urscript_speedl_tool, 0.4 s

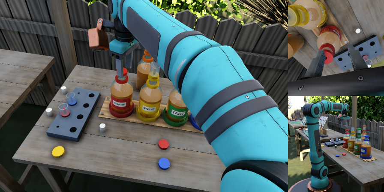R -36 409 564, 1 100 0, -46 0 -89, 50. Camera 691, 6 69 72, 100 -9 0

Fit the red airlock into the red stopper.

speedl(in_tool([-0.176, 0.110, 0.124, 0.00, 0.00, 0.00]), a=5)
rq_move(140)
